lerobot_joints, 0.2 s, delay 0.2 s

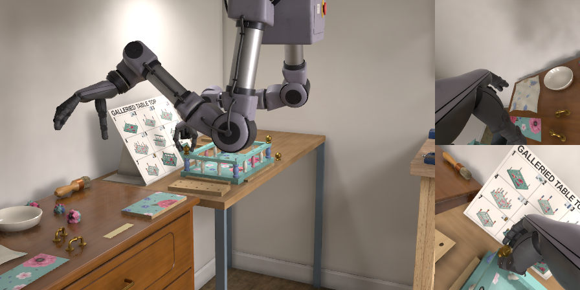R joints -7 20 94 16 -51 6, 442 -400 110, -1 -1 -100, 100 -5 -1, 28, tips 15 25 125, 22 68 126, 5 68 125, -11 40 66, -27 38 59. L joints 0 8 130 155 87 -164, 465 288 315, 12 33 -93, -88 -40 -26, 96, tips 15 12 123, 26 -105 124, 5 -106 125, -16 -106 122, -40 -102 103. Torso joints 667. Base. Camera -279 1528 604, 29 -93 -23, -96 -29 -1
{"right_j1.pos": -7.0, "right_j2.pos": 20.4, "right_j3.pos": 94.4, "right_j4.pos": 16.0, "right_j5.pos": -50.8, "right_j6.pos": 5.9, "right_grip.pos": 29, "right_thumb_x.pos": 15.2, "right_thumb_y.pos": 25.3, "right_thumb_z.pos": 124.6, "right_index_x.pos": 22.4, "right_index_y.pos": 68.3, "right_index_z.pos": 125.8, "right_middle_x.pos": 5.0, "right_middle_y.pos": 68.2, "right_middle_z.pos": 125.2, "right_ring_x.pos": -11.3, "right_ring_y.pos": 40.0, "right_ring_z.pos": 66.1, "right_little_x.pos": -27.1, "right_little_y.pos": 37.8, "right_little_z.pos": 59.1, "left_j1.pos": 0.1, "left_j2.pos": 8.1, "left_j3.pos": 130.0, "left_j4.pos": 155.0, "left_j5.pos": 86.9, "left_j6.pos": -164.0, "left_grip.pos": 100, "left_thumb_x.pos": 15.0, "left_thumb_y.pos": 12.0, "left_thumb_z.pos": 123.1, "left_index_x.pos": 25.9, "left_index_y.pos": -105.4, "left_index_z.pos": 124.4, "left_middle_x.pos": 5.0, "left_middle_y.pos": -106.2, "left_middle_z.pos": 125.3, "left_ring_x.pos": -16.1, "left_ring_y.pos": -106.3, "left_ring_z.pos": 121.7, "left_little_x.pos": -39.7, "left_little_y.pos": -102.0, "left_little_z.pos": 103.2, "t1.pos": 667.2, "forward.pos": 0.0, "left.pos": 0.0, "turn_left.pos": 0.0}

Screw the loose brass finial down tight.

{"right_j1.pos": 1.7, "right_j2.pos": 31.3, "right_j3.pos": 85.0, "right_j4.pos": 61.1, "right_j5.pos": -64.4, "right_j6.pos": -55.8, "right_grip.pos": 29, "right_thumb_x.pos": 14.8, "right_thumb_y.pos": 25.2, "right_thumb_z.pos": 124.6, "right_index_x.pos": 22.4, "right_index_y.pos": 68.8, "right_index_z.pos": 125.9, "right_middle_x.pos": 5.0, "right_middle_y.pos": 68.6, "right_middle_z.pos": 125.0, "right_ring_x.pos": -11.4, "right_ring_y.pos": 39.9, "right_ring_z.pos": 66.2, "right_little_x.pos": -27.2, "right_little_y.pos": 37.9, "right_little_z.pos": 59.0, "left_j1.pos": 0.1, "left_j2.pos": 8.1, "left_j3.pos": 130.0, "left_j4.pos": 155.0, "left_j5.pos": 86.8, "left_j6.pos": -164.1, "left_grip.pos": 100, "left_thumb_x.pos": 15.0, "left_thumb_y.pos": 12.0, "left_thumb_z.pos": 123.1, "left_index_x.pos": 25.9, "left_index_y.pos": -105.4, "left_index_z.pos": 124.4, "left_middle_x.pos": 5.0, "left_middle_y.pos": -106.2, "left_middle_z.pos": 125.3, "left_ring_x.pos": -16.1, "left_ring_y.pos": -106.3, "left_ring_z.pos": 121.7, "left_little_x.pos": -39.7, "left_little_y.pos": -102.0, "left_little_z.pos": 103.2, "t1.pos": 667.2, "forward.pos": -0.1, "left.pos": 0.0, "turn_left.pos": 0.0}
